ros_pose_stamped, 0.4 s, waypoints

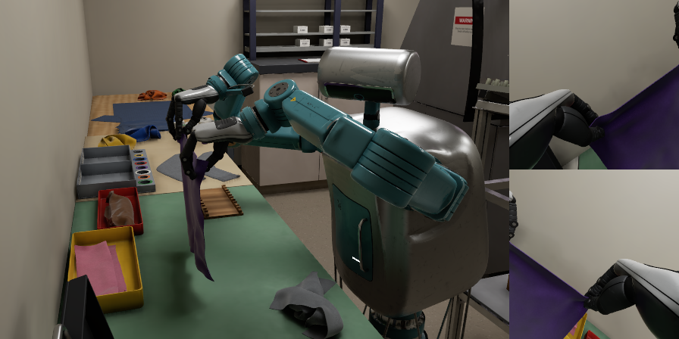R 550 -134 307, 38 19 -91, 92 5 39, 0, tips 14 39 125, 21 48 125, 4 49 127. L 550 92 285, 35 -22 -91, -93 -1 -36, 0, tips 16 -41 124, 21 -55 125, 4 -52 124. Base. Camera 701 1020 589, -27 -91 -31, -96 28 0
right_pose: {position: {x: 0.5496, y: -0.1338, z: 0.3072}, orientation: {x: 0.660, y: 0.719, z: 0.202, w: 0.077}}
right_gripper: {position: 0.0000}
right_thumb: {thumb_x: 0.0142, thumb_y: 0.0395, thumb_z: 0.1250}
right_index: {index_x: 0.0205, index_y: 0.0479, index_z: 0.1248}
right_middle: {middle_x: 0.0044, middle_y: 0.0489, middle_z: 0.1269}
left_pose: {position: {x: 0.5495, y: 0.0919, z: 0.2854}, orientation: {x: -0.678, y: 0.703, z: -0.208, w: 0.051}}
left_gripper: {position: 0.0000}
left_thumb: {thumb_x: 0.0164, thumb_y: -0.0408, thumb_z: 0.1239}
left_index: {index_x: 0.0209, index_y: -0.0552, index_z: 0.1252}
left_middle: {middle_x: 0.0036, middle_y: -0.0523, middle_z: 0.1241}
base: {forward: 0.0000, left: 0.0000, turn_left: 0.000}

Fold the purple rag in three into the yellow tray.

right_pose: {position: {x: 0.5502, y: -0.1374, z: 0.3041}, orientation: {x: 0.679, y: 0.703, z: 0.204, w: 0.061}}
right_gripper: {position: 0.0001}
right_thumb: {thumb_x: 0.0173, thumb_y: 0.0627, thumb_z: 0.1155}
right_index: {index_x: 0.0194, index_y: 0.0349, index_z: 0.1191}
right_middle: {middle_x: 0.0046, middle_y: 0.0395, middle_z: 0.1221}
left_pose: {position: {x: 0.5514, y: 0.0911, z: 0.2930}, orientation: {x: -0.676, y: 0.707, z: -0.196, w: 0.070}}
left_gripper: {position: 0.0003}
left_thumb: {thumb_x: 0.0173, thumb_y: -0.0592, thumb_z: 0.1160}
left_index: {index_x: 0.0200, index_y: -0.0423, index_z: 0.1200}
left_middle: {middle_x: 0.0041, middle_y: -0.0487, middle_z: 0.1222}
base: {forward: 0.0000, left: 0.0002, turn_left: 0.000}
